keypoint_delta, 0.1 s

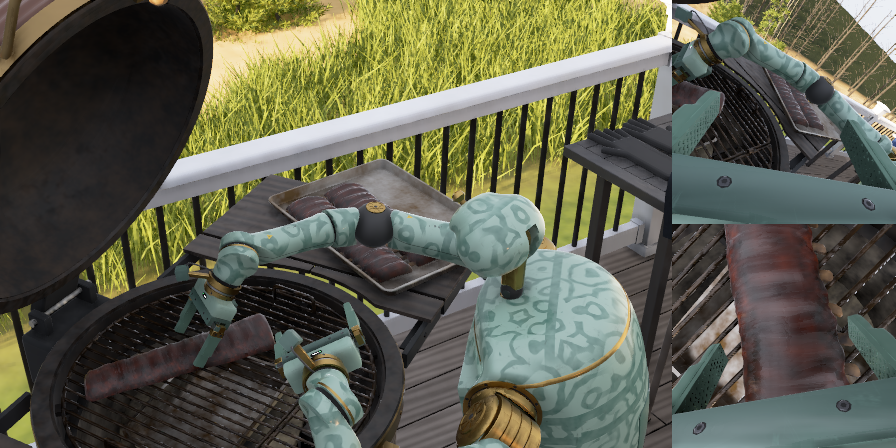R -303 1139 1405, -49 83 -25, -44 1 90, 110. L -48 909 1161, -13 7 99, 92 -37 15, 110. Camera 1155, -1 52 85, 100 2 0

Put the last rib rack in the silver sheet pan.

R498520499499500500499500500 L500500500
